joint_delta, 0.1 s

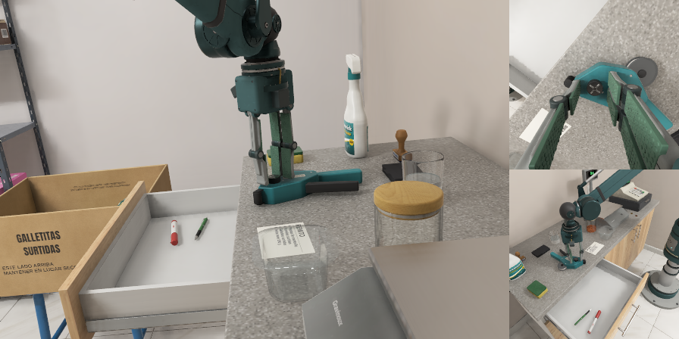R joints -16 45 119 0 90 108, 994 271 976, 0 0 -100, 100 -4 0, 49. Torso joints 175. Camera 306 -412 1287, 65 70 -30, 71 -70 -10

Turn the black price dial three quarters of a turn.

R500500500500500500461
